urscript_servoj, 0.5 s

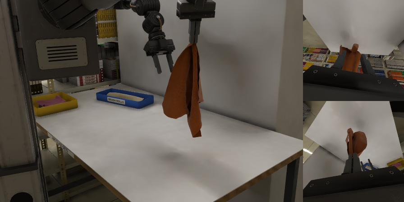R joints 121 18 -103 113 -60 21 109, 463 -43 420, 4 25 -97, -99 14 -1, 2. L joints 99 48 -107 126 -47 3 82, 441 160 286, 4 -52 -86, 100 7 0, 44. Torso joints 858. Base. Camera 22 -938 514, 29 91 -29, 95 -32 -4
servoj([2.1090, 0.3143, -1.7919, 1.9727, -1.0512, 0.3724, 1.9053]) # right
rq_move(250) # right
servoj([1.7318, 0.8350, -1.8637, 2.2004, -0.8283, 0.0600, 1.4343]) # left
rq_move(152) # left
set_torso([0.858])
set_base([0.000, 0.000, 0.0000])

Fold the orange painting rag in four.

servoj([2.1516, 0.2501, -1.8265, 1.8920, -1.0852, 0.4676, 1.7792]) # right
rq_move(255) # right
servoj([1.3982, 1.0859, -1.8705, 2.2424, -0.4185, -0.0471, 1.1462]) # left
set_base([0.000, 0.000, -0.0001])
